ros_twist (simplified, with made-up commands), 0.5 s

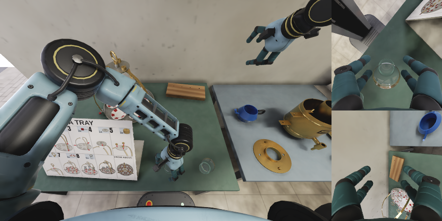R 580 -330 411, 64 0 -77, -77 0 -64, 68, tips 19 -42 131, 19 42 131, -19 40 131, -19 -40 131. L 258 -8 75, -16 20 -97, 77 64 0, 68, tips 18 42 131, 19 -42 131, -19 -42 131, -19 41 132. Base. Head 0 52. Camera 129 -2 636, 61 0 -79, 0 -100 0

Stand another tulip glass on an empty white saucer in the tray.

right_twist: {linear: {x: 0.000, y: 0.000, z: 0.000}, angular: {x: 0.00, y: 0.00, z: 0.00}}
right_gripper: {position: 0.068}
right_thumb: {thumb_x: 0.000, thumb_y: 0.000, thumb_z: 0.000}
right_index: {index_x: 0.000, index_y: 0.000, index_z: 0.000}
right_middle: {middle_x: 0.000, middle_y: 0.000, middle_z: 0.000}
right_ring: {ring_x: 0.000, ring_y: 0.000, ring_z: 0.000}
left_twist: {linear: {x: -0.003, y: 0.003, z: -0.014}, angular: {x: 0.00, y: 0.00, z: 0.00}}
left_gripper: {position: 0.068}
left_thumb: {thumb_x: 0.000, thumb_y: 0.000, thumb_z: 0.000}
left_index: {index_x: 0.000, index_y: 0.000, index_z: 0.000}
left_middle: {middle_x: 0.000, middle_y: 0.000, middle_z: 0.000}
left_ring: {ring_x: 0.000, ring_y: 0.000, ring_z: 0.000}
cmd_vel: {linear: {x: 0.000, y: 0.000}, angular: {z: 0.000}}
head: {pan: 0.00, tilt: 0.00}
